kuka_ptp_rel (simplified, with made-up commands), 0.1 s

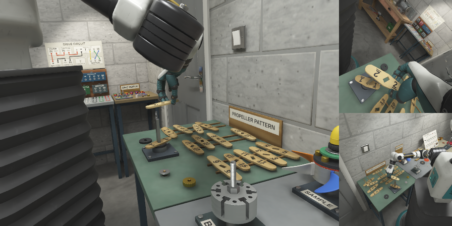R joints -9 56 124 78 -70 -38, 353 -287 186, 2 -1 -100, 43 90 0, 27, tips 15 26 124, 24 69 125, 6 67 125, -10 43 56, -22 42 51. Torso joints 460. Base. Camera -356 -632 322, 88 43 -22, 42 -90 -7

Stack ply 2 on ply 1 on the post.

PTP_REL {A1 0.44, A2 -1.68, A3 0.06, A4 0.29, A5 -2.59, A6 -2.62}
GRIP(12.5)
